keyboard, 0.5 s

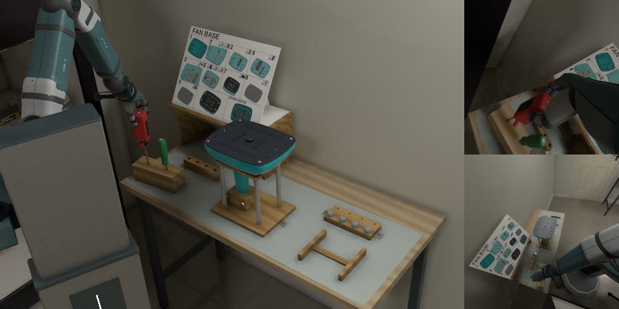R -398 937 1711, 4 100 -1, 24 0 97, 37, tips 19 25 124, 21 76 126, 4 78 126. Base. Camera 1194, -4 54 84, 100 7 0

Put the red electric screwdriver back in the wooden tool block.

> f24 x15
